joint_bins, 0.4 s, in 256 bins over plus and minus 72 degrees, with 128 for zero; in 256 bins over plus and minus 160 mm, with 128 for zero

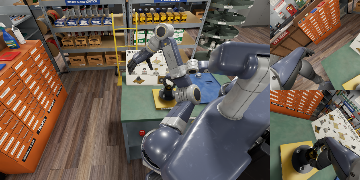R joints 71 101 -92 117 75 -54 40, 460 -230 150, 0 -1 -100, 97 25 -1, 38, tips 16 20 124, 24 74 125, 7 74 125, -10 40 66, -21 40 59. L joints -63 97 39 65 -99 -114 43, 484 5 376, 2 -10 -99, -56 -82 8, 96, tips 15 12 123, 21 -106 124, 4 -106 125, -13 -107 122, -28 -104 102. Torso joints 580. Base. Camera -29 370 813, 61 -39 -69, -55 -84 -2

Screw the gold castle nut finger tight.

130 116 133 108 177 124 30 103 128 128 128 128 128 128 128 128 128 128 128 128 128 128 128 128 128 128 128 128 128 128 255 128 128 128 128 128 128 128 128 128 128 128 128 128 128 128 128 128 128 128
